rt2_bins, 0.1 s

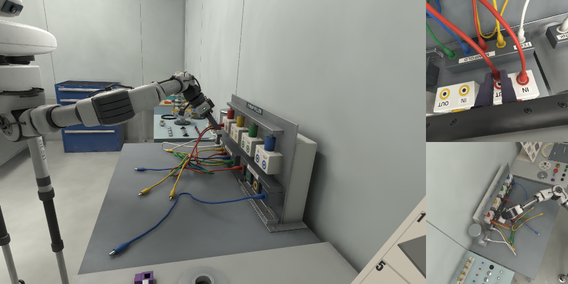R 825 322 975, 58 20 -79, -33 94 -1, 13. Base. Camera 926 -680 1240, -10 94 -32, 99 13 5

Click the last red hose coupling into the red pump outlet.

0 129 128 128 128 128 128 255 128 128 128
